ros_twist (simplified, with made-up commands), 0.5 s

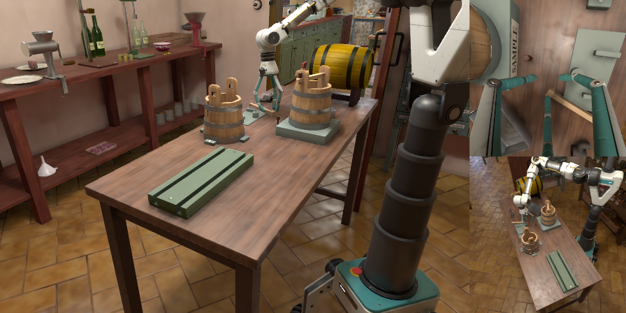R 223 -625 49, -6 16 -98, 35 -92 -17, 56, tips 0 -34 200, 30 17 200, -30 17 200. Base. Camera 749 685 517, -24 -86 -45, -96 26 0

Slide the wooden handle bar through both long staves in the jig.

twist: {linear: {x: -0.021, y: -0.007, z: -0.009}, angular: {x: 0.00, y: 0.00, z: 0.00}}
gripper: {position: 0.056}
thumb: {thumb_x: 0.000, thumb_y: 0.000, thumb_z: 0.000}
index: {index_x: 0.000, index_y: 0.000, index_z: 0.000}
middle: {middle_x: 0.000, middle_y: 0.000, middle_z: 0.000}
cmd_vel: {linear: {x: 0.000, y: 0.000}, angular: {z: 0.000}}
